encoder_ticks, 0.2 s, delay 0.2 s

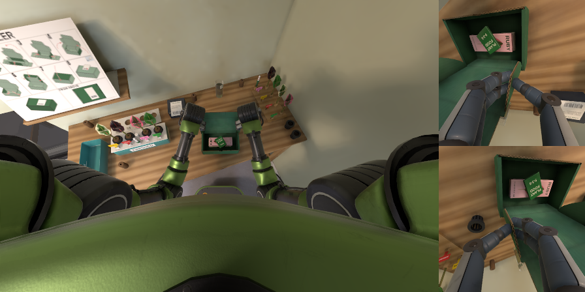R joints -17 -1 116 -28 -104 -86, 485 -120 184, 22 29 -93, -17 95 25, 0, tips 0 -7 144, 12 6 145, -12 8 146. L joints -19 0 116 -29 -106 -83, 482 106 183, 22 -28 -93, 15 96 -25, 0, tips 0 7 143, 12 -6 146, -12 -7 146. Torso joints 710. Base. Head 0 69. Camera 89 0 910, 36 0 -93, 0 -100 0
1855,2040,3372,1729,864,1073,0,0,-7,144,12,6,145,-12,8,146,1827,2043,3367,1720,846,1107,0,0,7,143,12,-6,146,-12,-7,146,710,0,0,2048,2047,2830

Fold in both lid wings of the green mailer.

1804,1990,3401,1712,848,1313,0,0,13,132,12,-12,136,-12,-9,137,1772,1996,3393,1703,827,1350,0,0,-12,133,12,12,137,-12,10,137,710,0,0,2048,2047,2830
